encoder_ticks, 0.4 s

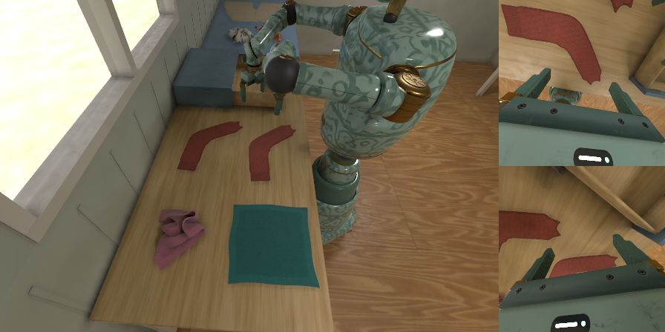R joints 89 42 -99 105 111 -95 137, 450 -185 152, -1 0 -100, -70 -72 1, 110. L joints 104 3 -105 105 121 -88 126, 345 -47 206, 0 0 -100, 0 -100 0, 110. Torso joints 370. Base. Camera 419 797 813, 3 -63 -77, -100 -6 2
3063,2522,927,3242,3314,969,3608,110,3236,2084,855,3243,3424,1047,3479,110,370,0,0,2048

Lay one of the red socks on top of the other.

3100,2524,896,3258,3320,990,3611,110,3338,2056,779,3253,3457,1169,3426,110,353,0,0,2048
